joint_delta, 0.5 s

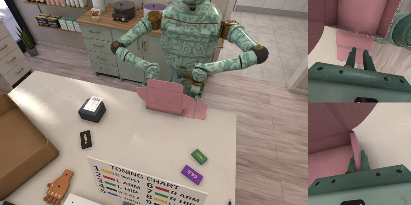R joints 74 42 -95 118 56 -90 112, 493 -159 26, 56 0 -83, 2 -100 1, 9. L joints 105 32 -111 109 115 -82 10, 438 113 95, 0 -5 -100, -100 -1 0, 21. Torso joints 324. Base. Camera 1247 109 938, -63 -19 -76, -28 96 -1

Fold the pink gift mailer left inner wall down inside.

R488496493495469496514496 L454684496591415648698492 B500500500
